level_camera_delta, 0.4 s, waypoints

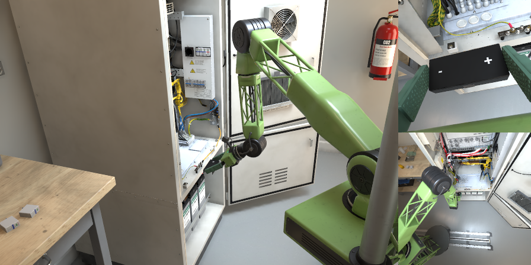R 18 855 1404, -78 56 30, 35 0 93, 99. Base. Camera 1603, -2 44 90, 100 5 0

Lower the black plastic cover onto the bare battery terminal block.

R490640558500500500490 B500500500
